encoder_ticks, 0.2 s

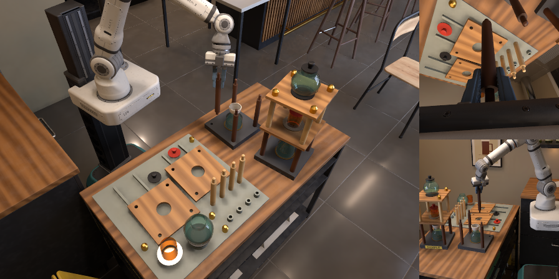R joints -29 17 103 -28 62 -77, 538 158 346, 21 -36 -91, 87 50 0, 21. Torso joints 545. Camera 1094 -644 1082, -40 55 -73, 79 61 2
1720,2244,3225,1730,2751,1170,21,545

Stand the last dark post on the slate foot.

1659,2249,3270,1729,2731,1245,0,545
